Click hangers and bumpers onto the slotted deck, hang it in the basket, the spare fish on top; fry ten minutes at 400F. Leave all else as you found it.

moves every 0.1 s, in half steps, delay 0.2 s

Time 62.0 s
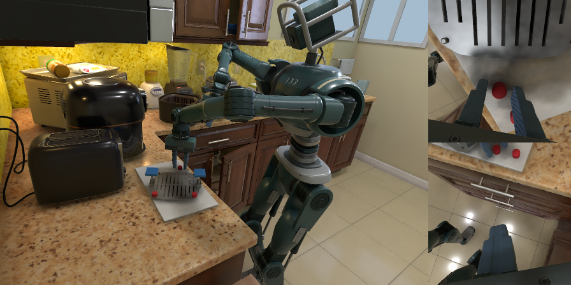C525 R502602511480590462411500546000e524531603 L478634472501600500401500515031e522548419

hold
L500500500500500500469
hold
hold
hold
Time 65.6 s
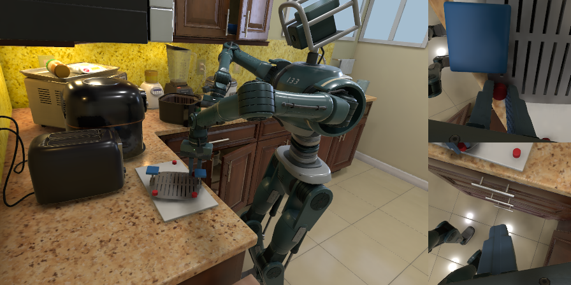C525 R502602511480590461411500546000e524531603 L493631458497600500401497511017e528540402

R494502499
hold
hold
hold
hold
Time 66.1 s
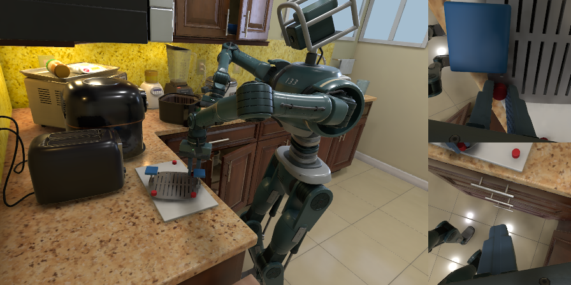C525 R502602511480590462411500546000e524531603 L493631458497600500401497511017e529540402

L502500500499500496500
L504498499499500494500
L504498499499500496500
hold
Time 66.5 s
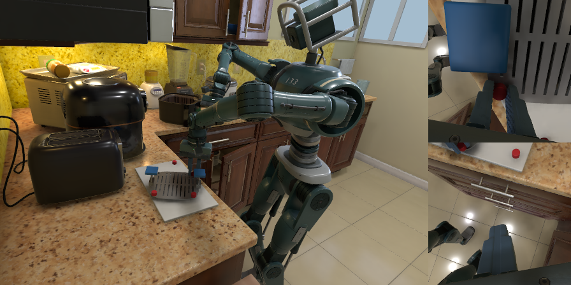C525 R502602511480590462411500546000e524531603 L493631458499600500401499511017e528541402

R502500500
hold
L498498500498500500514
L498502500
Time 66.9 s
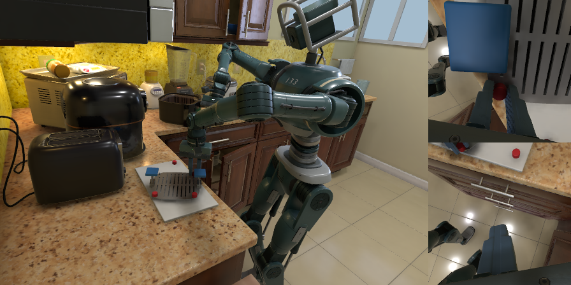C525 R502602511480590462411500546000e524531603 L493631458500600500401500511017e529541402

L500504500
hold
L500502500
L500502500
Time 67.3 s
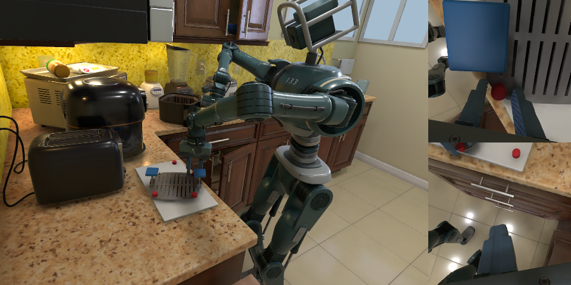C525 R502602511480590462411500546000e524531603 L493632458500600499401500511031e528541402

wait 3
L488478512
L475458529
L454464551500498500500
L440484570
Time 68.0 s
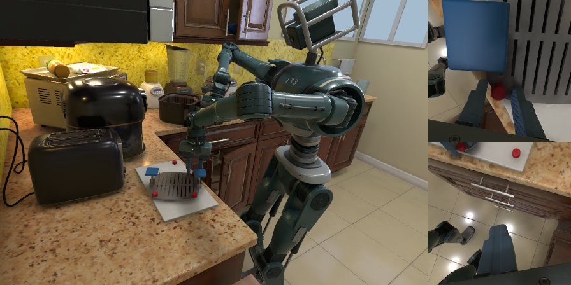C525 R502602511480590462411500546000e524531603 L491629460500600499401500511031e527539404

L433498577500498500500
L436502573
L448504558502498500500
L461506542
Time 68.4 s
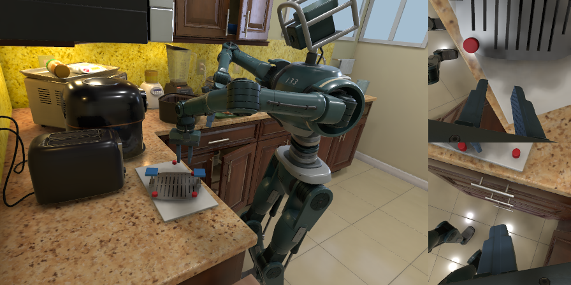C525 R502602511480590462411500546000e524531603 L478626474501600499400501510031e521544422

L478506522500498502500
hold
hold
hold
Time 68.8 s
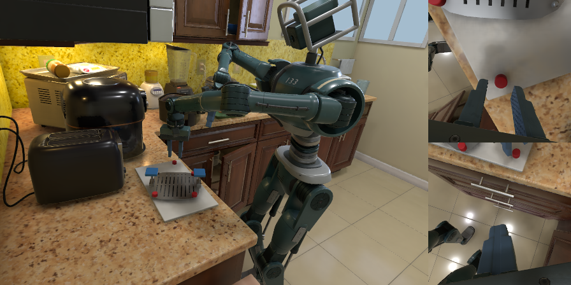C525 R502602511480590462411500546000e524531603 L471627482501600500400501508031e520548430

L500518498
L500534498
L500540498
L500532500
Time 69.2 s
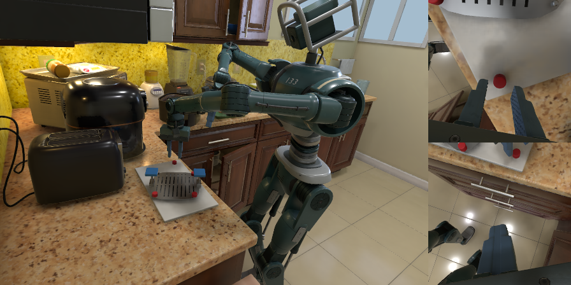C525 R502602511480590462411500546000e524531603 L472629481500600500400500508031e520550430

L500518500
L500506500
hold
hold
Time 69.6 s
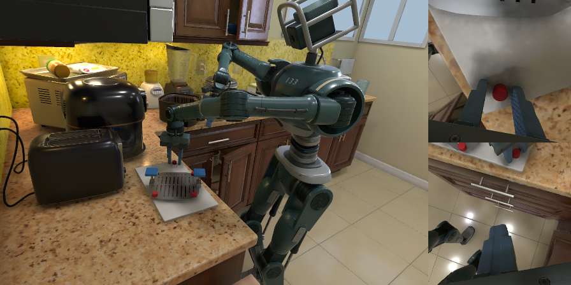C525 R502602511480590462411500546000e524531603 L472634481500600500400500509031e520552431

hold
hold
L498502498
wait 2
L500502498500500500469
hold
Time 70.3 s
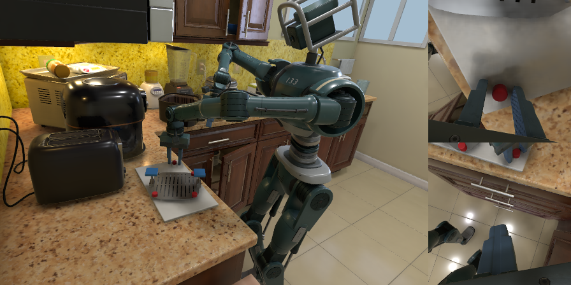C525 R502602511480590462411500546000e524531603 L471635481500600500400500509031e520553431

L498502498
hold
hold
hold
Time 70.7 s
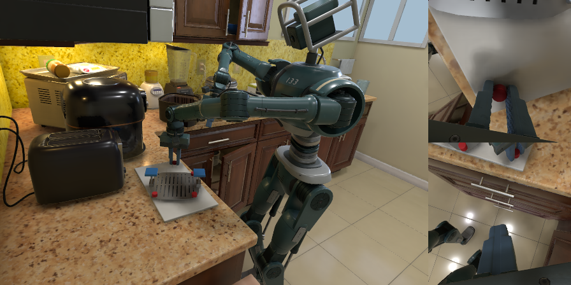C525 R502602511480590462411500546000e524531603 L471635481501600500400501509017e520553431

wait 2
L495472493
L490448479
L480456449500502500500
L471480420
L463494409e507494460
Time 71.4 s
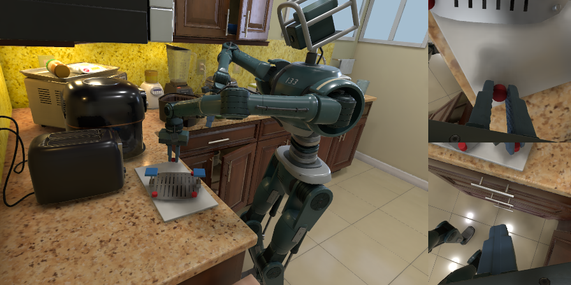C525 R502602511480590462411500546000e524531603 L470628478500600500400500509017e520548426

L466502413
L474512434
L484522456498502500500
L490516477
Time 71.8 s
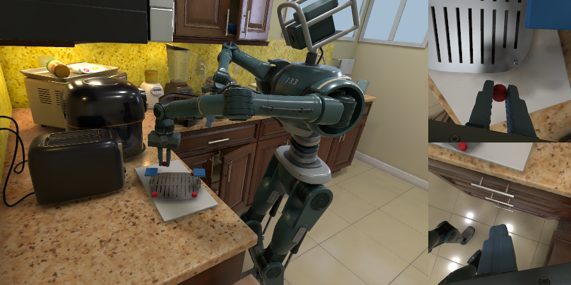C525 R502602511480590462411500546000e524531603 L463627459500600500400500509017e522549419

L497506492
hold
hold
hold
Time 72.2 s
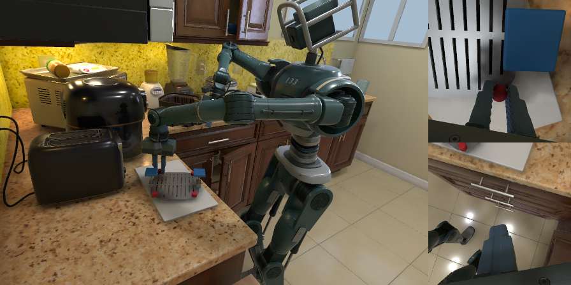C525 R502602511480590462411500546000e524531603 L461630455500600499401500510017e522551419

hold
L496500501502500500500
L492500499
L494502499
L498504500
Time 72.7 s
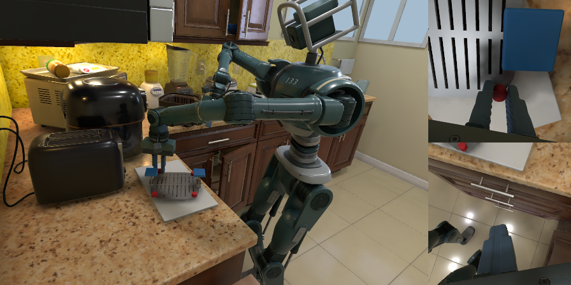C525 R502602511480590462411500546000e524531603 L460630455500600500401500510017e522551419

L500508500
L500512500
L500514500
L502516500
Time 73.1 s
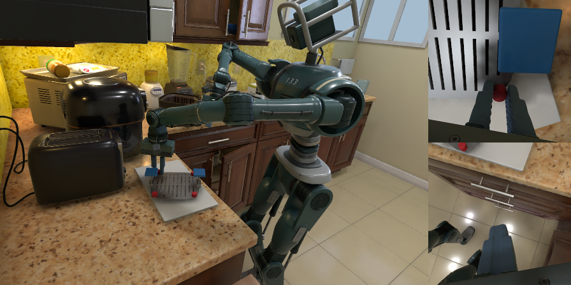C525 R502602511480590462411500546000e524531603 L460631455500600500401500510017e522552420

L504516499
L506524499
L506530499
L508536499
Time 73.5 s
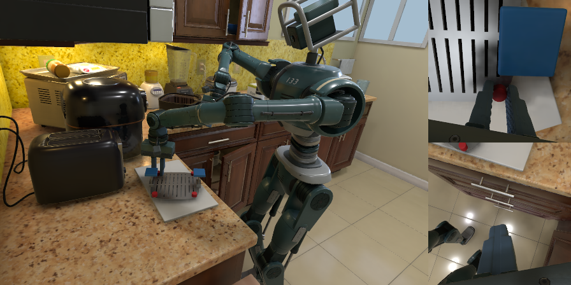C525 R502602511480590462411500546000e524531603 L460632455499600500401499510017e522553420

L510544498
L512548498
hold
hold
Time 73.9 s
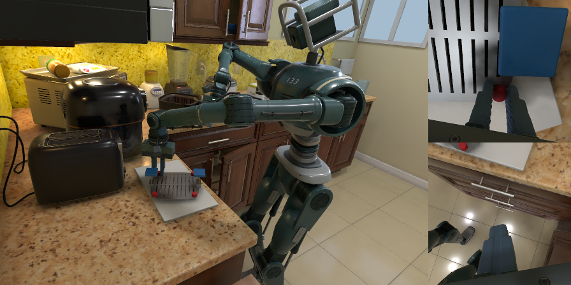C525 R503602511480590461411500546000e524531603 L460632455499600500401499510017e522553420

L508536499
L504522499
L502512500
L500502500
L500498500
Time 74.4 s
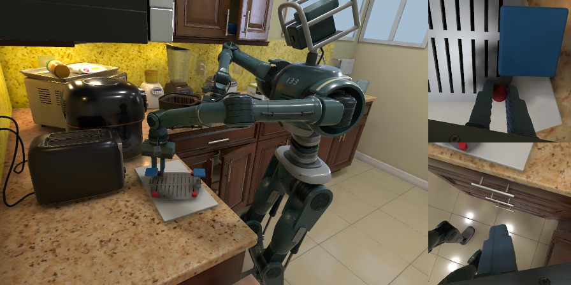C525 R502602511480590462411500546000e524531603 L460632455499600500401499510017e522553420

L500496500
L500494500
hold
hold
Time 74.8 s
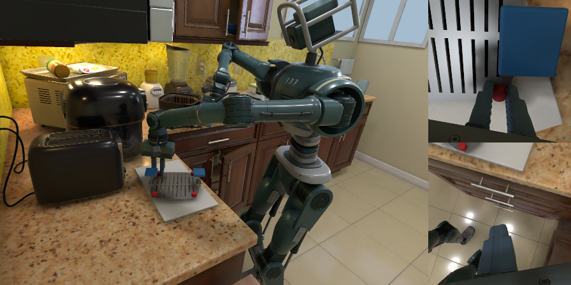C525 R502602511480590462411500546000e524531603 L460632455500600500401500510017e522553419

hold
L502502500498500498514
L502504500
hold
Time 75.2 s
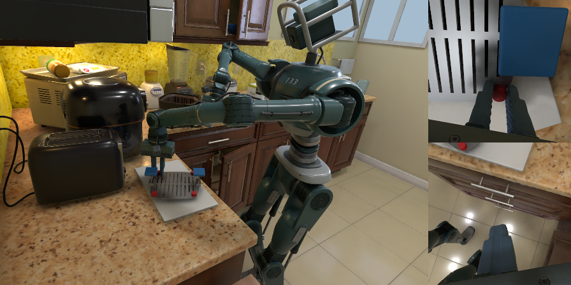C525 R502602511480590462411500546000e524531603 L460632455500600500401500510021e522553420

hold
L500502500
hold
hold
hold
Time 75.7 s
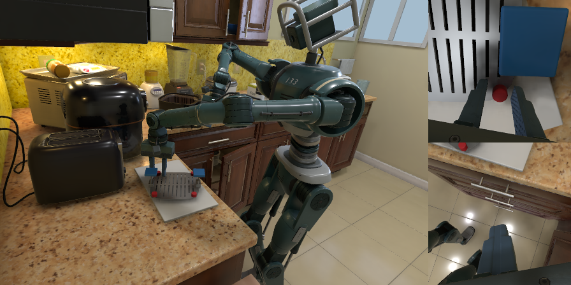C525 R502602511480590462411500546000e524531603 L460632455500600499401501510031e521553420

R500500500500500500540 L500468500
R500500500500500500540 L502434500
R500500500500500500540 L509412494500498500500
R500498498500502500540 L521414484500496500500
R498486488502508498540 L542436464500494500500
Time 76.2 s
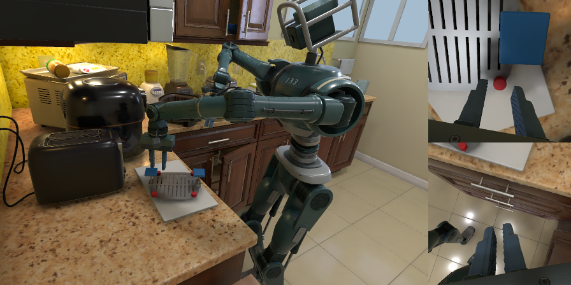C525 R502602511480590462411500546019e524531603 L461620455500600499400500510031e522546417

R497474474505514495536 L563464446500490500500
R494484446506520491500 L574482436500488500500e547460412
R493500420508526488500 L575488433502488500500e554464415
R492512412508530488500 L575492433502488498500e557476420
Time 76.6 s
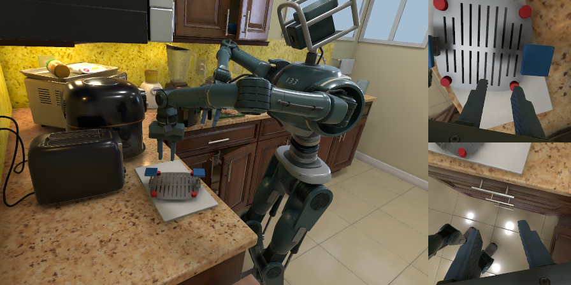C525 R501598505480592466416502555055e519526595 L473610444499600499400499503031e530535400

R492514414508532488500 L577494433500486498500
R493514416508532488500 L577492433500486498500
R493512416508532488500e469492386 L578490435500488498500
R493512416508532486500e479496388 L577492433500488498500
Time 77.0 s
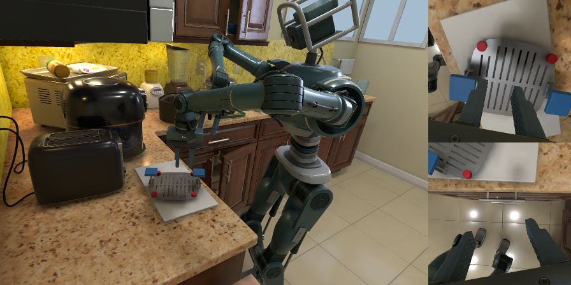C525 R499601486482596477432505573064e506521569 L489608430500600500400500494031e544531383

R493512418508532486500e486506393 L575492433500488500500
R493514418508532488500 L576492435500488500500
R493512416508532488500 L578490435500488498500
R494512414508532488500 L577490433500488498500
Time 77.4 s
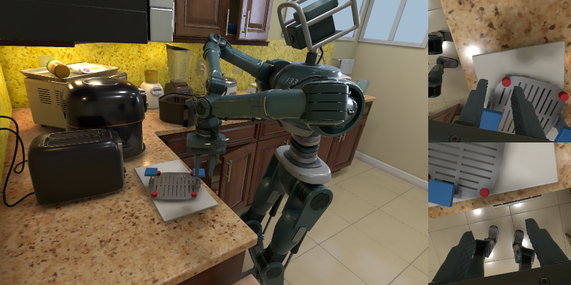C525 R498604468487598487452505588064e503522545 L506606416499600500401499485031e562531370

R494512414506530489500 L576492435500488498500
R493518416506530491500 L574492438500488498500
R492522424508530490500 L569492443500488498500
R495528450506528491500 L556494453498490500500
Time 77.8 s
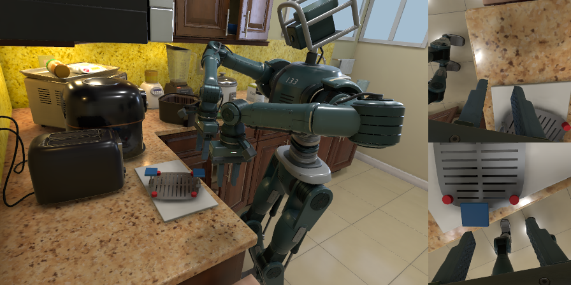C525 R497607449494600495475503597064e505530523 L523604402500600500403500476031e584537361

R498532478504524491500 L542496464498494500500
R497522496503514495500 L521496482500498498500
R498508500 L505498495
hold
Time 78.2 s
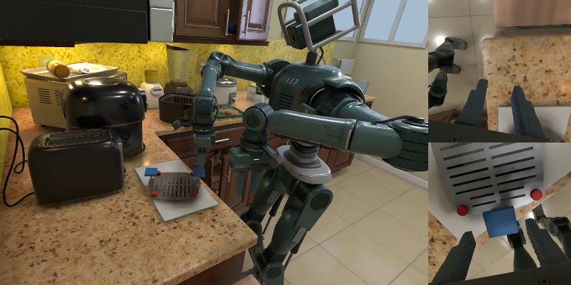C525 R497613442501600501491499600064e507537513 L532603395500600500404500471031e598544359

hold
R494518501
R489538504 L500500500
R492544503
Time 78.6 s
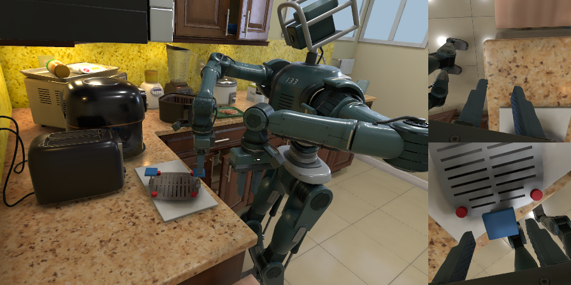C525 R496614442500600501491499600064e507538513 L532603395500600500404500471031e597544359

R496538501
R500522500
hold
hold
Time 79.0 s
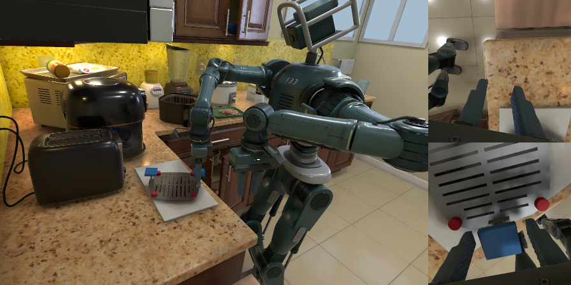C525 R495622443500600501491499600064e507542512 L532603394500600500404500471031e597544359

hold
R500500500500498500460
R500500500500498500460
R500500500500500500460
R500500500500502500460
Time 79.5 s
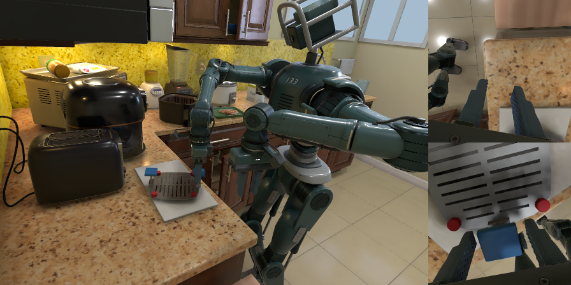C525 R495622443500600501490499600054e507542513 L532603394500600500404500471031e597544359

R500500500500500500460
R500500500500500500490
R500500500500500500490
R500500500500500500490
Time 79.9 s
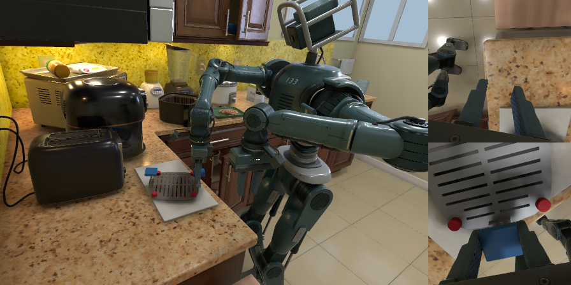C525 R495622443500600500491500600043e507542513 L532603394500600500404500471031e597544359

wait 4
R499474508500506500500
R502450520500512500500e494458525
R500442547498520500500e489440549
R505446572500528500500e485438572
R504452589500532502500
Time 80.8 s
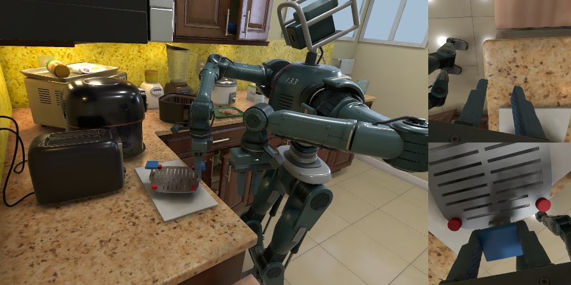C525 R495614448501600500499500600043e505535518 L532603394500600500404500471031e597544359

R505454595500530502500
R506458599500532500500
R508458598502534500500
R506460599502536502500e515454591
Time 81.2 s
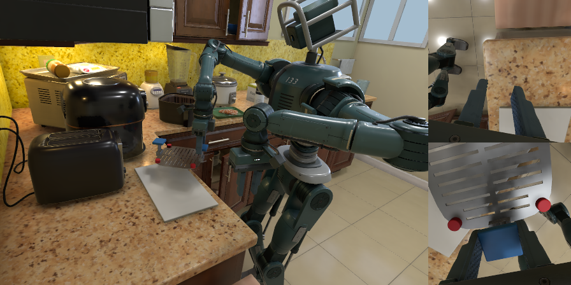C525 R497604468501600499523500597043e503524538 L532603394500600500404500471031e597543359

R506460599500536502500e523456591
R506458599500538502500e528462597
R506460599502536500500e531470594
R500464600502536500500e535478593
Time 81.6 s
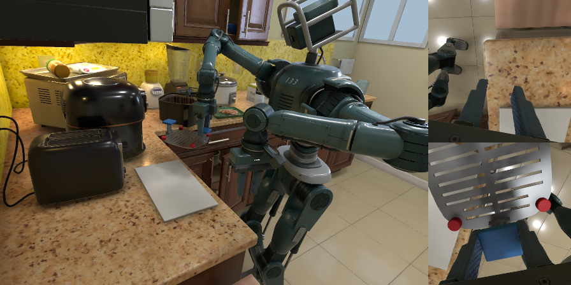C525 R498596489500600499548501588043e507515559 L532603394500600500404500471031e597544359

R496466598502536502500e539486592
R487472598502536502500e543494590
R479478597502534502500e544504585
R471484597500532500500
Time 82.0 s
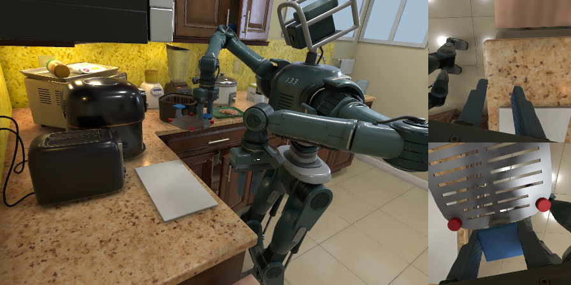C525 R497589510500600500570500571043e515512579 L532603395500600500404500471031e597544359

R465488598502532500500e535536581
R457494597502530502500e531544572
R455498596502530502500e530550562
R452498594502530502500e530546553
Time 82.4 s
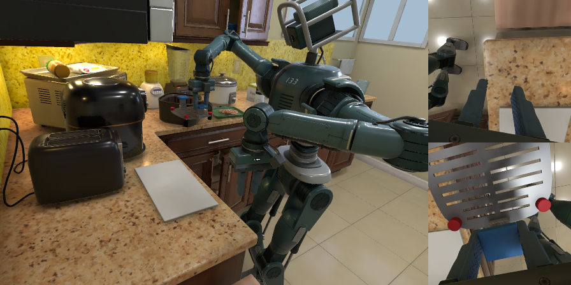C525 R490587531501600499585500553043e524519597 L532603395500600500404500471031e597543359

R452498594502530502500e530534541
R452498594502530502500e527532536
R452498594502530500500e522536531
R452498594502528500500e518528523
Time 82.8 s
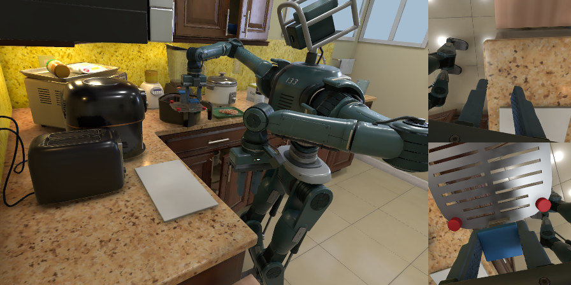C525 R480587551500600499595500532043e530528607 L532603395500600500404500471031e597544359

R452500594502530502500e515518516
R452498592502530502500e510510510
R452498592502530502500e505506505
R452498594502530502500e498504500
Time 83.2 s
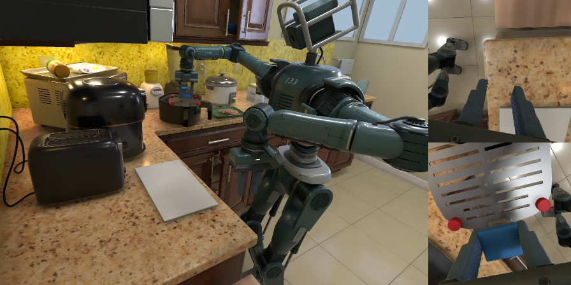C525 R470587572501600499599499510043e534533611 L532603395500600500404500471031e597544359

R452498594502528502500e491502496
R453496590502528500500e484498489
R456498583502528500500e481496485
R464498570504522501500
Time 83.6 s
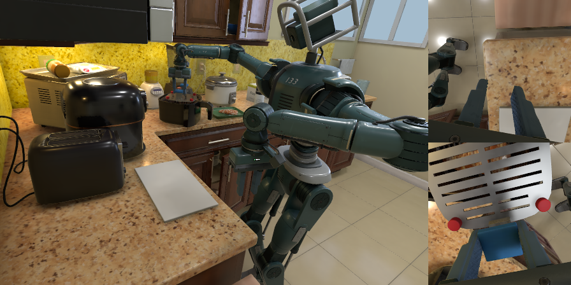C525 R460587592501600499599499488043e532534611 L532603395500600500404500471031e597544359

R473496552504516501500
R485496527502510502500
hold
hold
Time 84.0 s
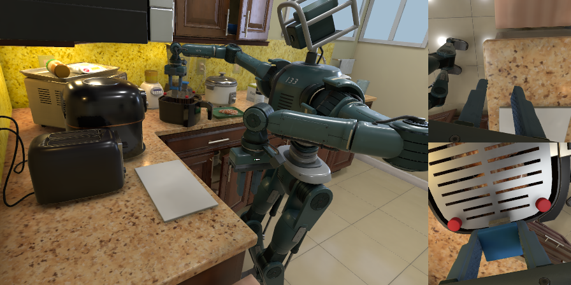C525 R454587604500600499597500475043e529533608 L532603395500600500404500471031e597543359

R500498500
hold
hold
R500502498
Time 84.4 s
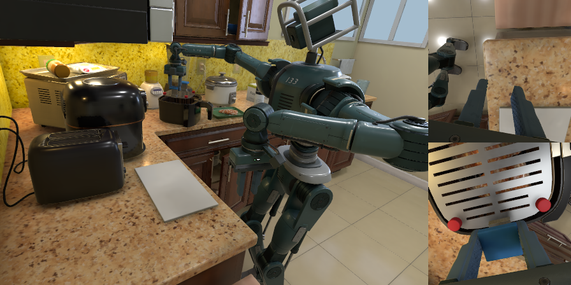C525 R454587604500600499597500475043e529534608 L532603395500600500404500471031e597543359

R502520500502498500500
R504540499502496500500e499522506
R504550501
R502550500
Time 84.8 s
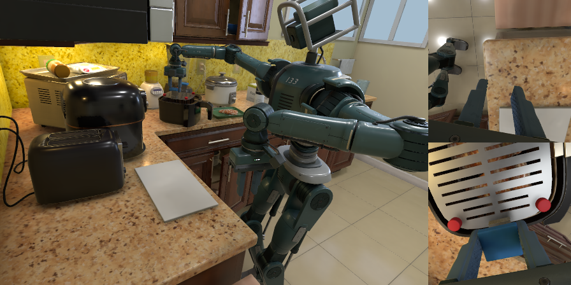C525 R454592604500600500597500476043e529536609 L532603394500600500404500471031e597544359

R500546500
R500544500
R500534500
R500522500
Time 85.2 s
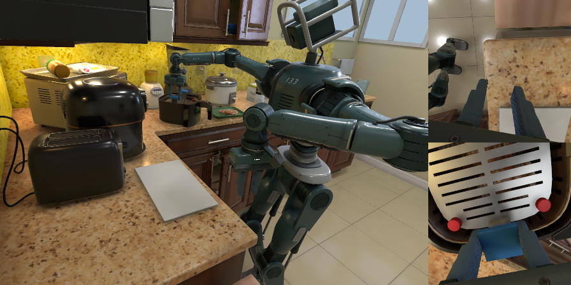C525 R454603604500600500597500477043e529540610 L532603395500600500404500471031e597544359

R502514500
R502512500
R500508500
hold
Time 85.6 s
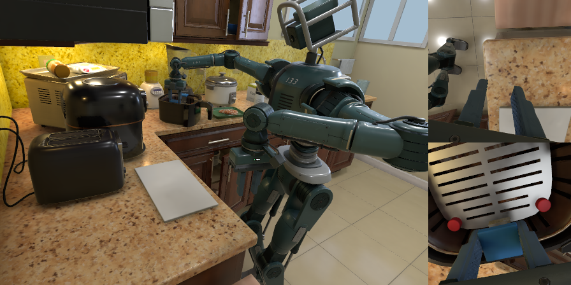C525 R455607604500600500597500477043e529541610 L532603395500600500404500471031e597544359

hold
R500504500500500500519
hold
hold
